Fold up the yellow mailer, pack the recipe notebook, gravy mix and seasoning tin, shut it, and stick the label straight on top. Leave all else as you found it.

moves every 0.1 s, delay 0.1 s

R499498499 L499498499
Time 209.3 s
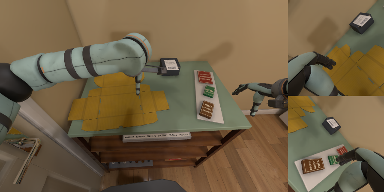C549 R591588325500600500486500599081t513490603i518589604m503590605e615500247 L491579340500600500514500401080t513510603i518411604m503410605e422546301

B500496500
B501486502
B502472504
B502460505
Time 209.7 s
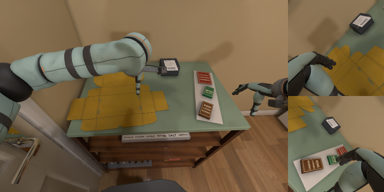C549 R592587325501600500486500599081t513490603i518589604m503590605e616500247 L492579340501600500514500401080t513510603i518411604m503410605e423545301

B502450506
L507499499 B503443507
B504440507
B503442507
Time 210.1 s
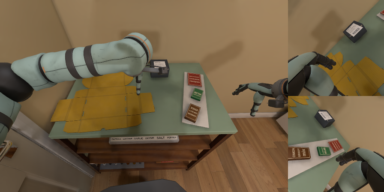C549 R591588325500600500486500599081t513490603i518589604m503590605e611500246 L492579340500600500514500401080t513510603i518411604m503410605e419545301

B503447507
B503454506
B502464504
B501477503
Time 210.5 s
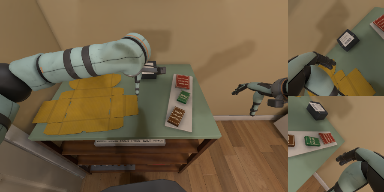C549 R590588325500600500486500599081t513490603i518589604m503590605e611499246 L490579340500600500514500401080t513510603i518411604m503410605e418546300

hold
hold
hold
hold
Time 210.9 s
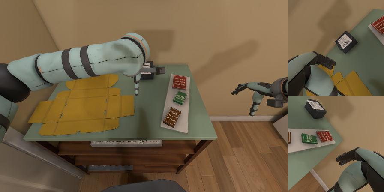C549 R590587325500600500486500599081t513490603i518589604m503590605e615499247 L491579340500600500514500401080t513510603i518411604m503410605e421546301

hold
hold
hold
R499498498
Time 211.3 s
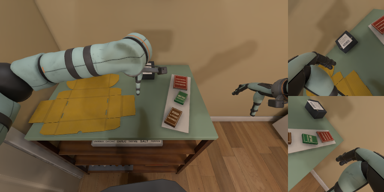C549 R591588325499600500486500599081t513490603i518589604m503590605e614500247 L491579340500600500514500401080t513510603i518411604m503410605e421545301

hold
hold
R499499499 L499499499
R500505499e497503504 L501505499e499482501
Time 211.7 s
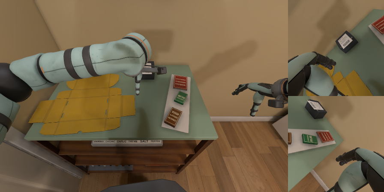C549 R591588325500600500486500599081t513490603i518589604m503590605e615499247 L491579340500600500514500401080t513510603i518411604m503410605e422545301

R500512499e492505507 L501512499e498469500
R499515499e490507507 L499514500e499472499
R499511499e489505505 L498510499e501476498
Re491500503 L498502498e503477496
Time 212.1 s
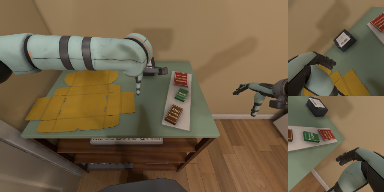C550 R591588323500600500486500599081t513490603i518589604m503590605e612496247 L492579338500600500514500401080t513510603i518411604m503410605e421530299

Le503484497
hold
hold
L499499499
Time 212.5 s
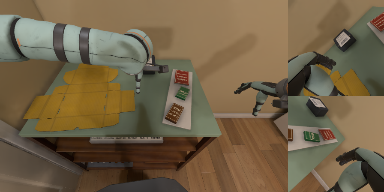C550 R591587322500600500486500599081t513490603i518589604m503590605e610494246 L492578337500600500514500401080t513510603i518411604m503410605e423522297

hold
R499498499 L499500498499501500500
L501501496497505500500e497511502
L502503494495511500500e493523504
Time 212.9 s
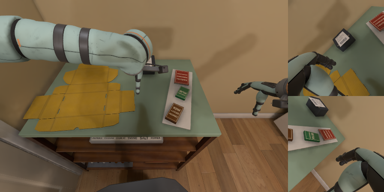C550 R591587322500600500486500599081t513490603i518589604m503590605e610494246 L492578336500600498512499401080t513510603i518411604m503410605e422522297

L502505492493516499500e489532504
L499506492492520498500e485539502
L494505494492524497500e482547499
L487504497494526496500e479555494
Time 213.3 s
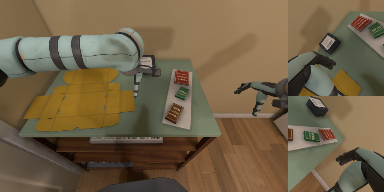C550 R591587322500600500486500599081t513490603i518589604m503590605e610494246 L493581333499599488485488402080t513510603i518411604m503410605e417535298

L477506501496527494500e477562488
L465508505499527494500e475564480
L452513509503524494500e475564472
L440518510507521494500e476562464
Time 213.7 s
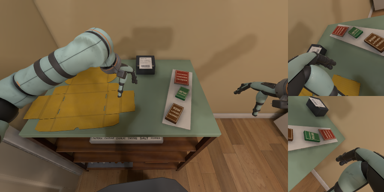C550 R591587322500600500486500599081t513490603i518589604m503590605e610494246 L478585336502599485443489418080t513510603i518411604m503410605e404568289

L430525507509518496500e478558458
L423530502511515500500e480551453
L421532496511512502500e483543451
L423532490510509504500e486535452
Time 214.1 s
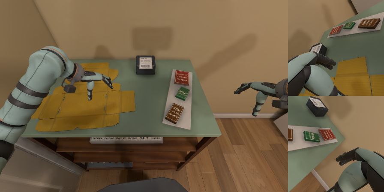C550 R592587322500600500486500599081t513490603i518589604m503590605e610494246 L450596338504600497427501432080t513510603i518411604m503410605e397586274

L429530485509507506500e489527456
L440525483507505507500e492520462
L453519484505504506500e495513470
R500499499 L468513488503502505500e496508480
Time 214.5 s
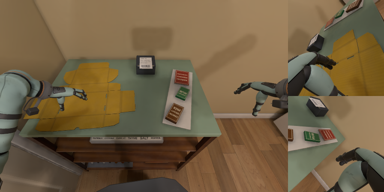C550 R592587322500600500486500599081t513490603i518589604m503590605e610494247 L421609332497599510420503440080t513510603i518411604m503410605e392599254

L484506493502501503500e498504490
hold
L500498499500500501500
hold
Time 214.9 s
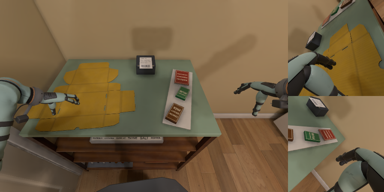C550 R591587322500600500486500599081t513490603i518589604m503590605e610494247 L414611329494599512419502441080t513510603i518411604m503410605e391601248

hold
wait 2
L500498499
L501497498
hold
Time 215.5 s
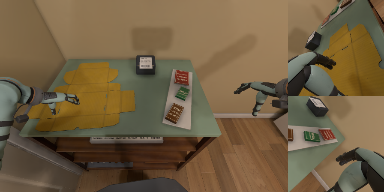C550 R591587322500600500486500599081t513490603i518589604m503590605e610494247 L414611329493599512419502441080t513510603i518411604m503410605e391601248

L500499499
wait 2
R500499499
R499501500500501501500
R498503502499503503500e512512502
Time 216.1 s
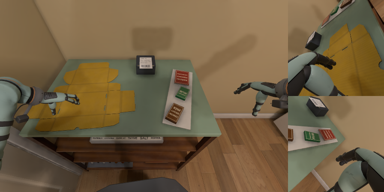C550 R591587322500600500486500599081t513490603i518589604m503590605e610494247 L415611329493599512419502441080t513510603i518411604m503410605e391601248

R496506505499504504500e518519503
R494509507498504505500e521525505
R490512509497505506500e524532508
R485514511496505508500e525540512
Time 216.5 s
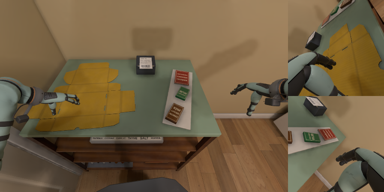C550 R589591325493600497492503600081t513490603i518589604m503590605e620506249 L415611329493599512419502441080t513510603i518411604m503410605e391601248

R479515513496505508500e524546517
R472516515495504508500
R464516516494503508500
R456515517493502507500e506560539
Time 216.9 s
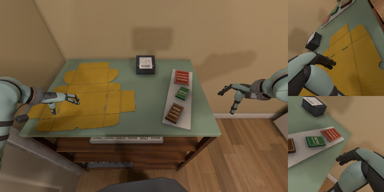C550 R580597331482598491498509600081t513490603i518589604m503590605e627521256 L415611329493599512419502441080t513510603i518411604m503410605e391601248

R447512517494501506500
R438508515494499504500
R432503512494497502500e475553553
R427498508496494501500e463549554
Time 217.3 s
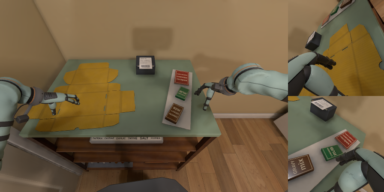C550 R553604338473594479497521598081t513490603i518589604m503590605e622553281 L415611329493599512419501441080t513510603i518411604m503410605e391601248

R425494503497493499500e453541553
R425492495498492496500e444533550
R426492487500492495500e439527544
R430491482502491494500e436520537
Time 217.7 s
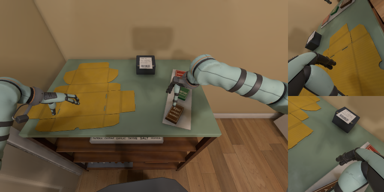C550 R524602338477593472489526596081t513490603i518589604m503590605e605565298 L415611329493599512419501441080t513510603i518411604m503410605e391601248

R436489479504491493500e436514529
R442486477506492494500e438508522
R449485477508492495500e444505515
R457485478508492496500e450503510
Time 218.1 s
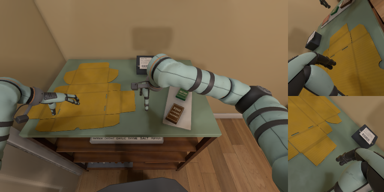C550 R496598330490596475479522595081t513490603i518589604m503590605e578571311 L415611329493599512419502441080t513510603i518411604m503410605e392601248

R466486480507494497500e458501506
R474488484506495498500e467500503 L501498499
R482490488505496499500e477500501
R491494492503498500500e487500499
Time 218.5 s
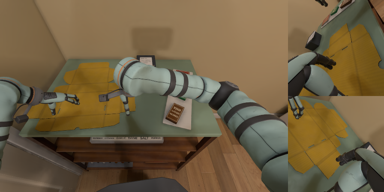C550 R480592322498599486471513595081t513490603i518589604m503590605e559570314 L415611329493599512419502441080t513510603i518411604m503410605e392601248

R497497496e495501499
Re498502499
R502499499500500500500
hold
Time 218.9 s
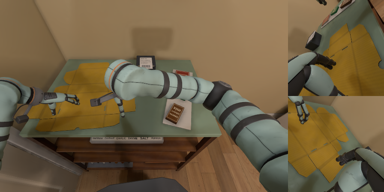C550 R477591320498599488469511594081t513490603i518589604m503590605e555570314 L415611329493599512419502441080t513510603i518411604m503410605e392601248

hold
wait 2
R502497498
hold
R502498499
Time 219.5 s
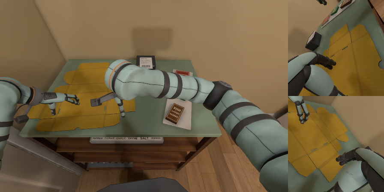C550 R478591320498599488469511594081t513490603i518589604m503590605e555570314 L415611329493599512419502441080t513510603i518411604m503410605e392601248

hold
hold
Rm500512498
Rm500520493
Rm500520492
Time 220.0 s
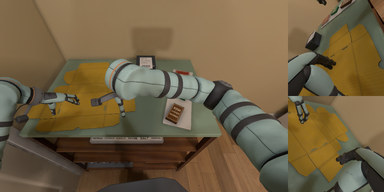C550 R478591320498599488469511594081t513490603i518589604m503601603e556570314 L415611329493599512419502441080t513510603i518411604m503410605e392601248

Rm500519490
Rm500514492
Rm500511493
Rm500508494
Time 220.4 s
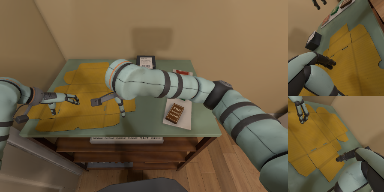C550 R478591320498599488469511594081t513489603i518589604m503620593e556570314 L415611329493599512419502441080t513510603i518411604m503410605e392601248

Rm500507494
Rm500505495
hold
hold
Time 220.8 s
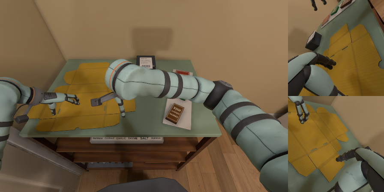C550 R478591320498599488469511594081t513489603i518589604m503628586e556570314 L415611329493599512419502441080t513510603i518411604m503410605e392601248

R501506498 L501505499
R501516498 L502512498
R502530498 L502520498
R502542499e505538483 L502525498
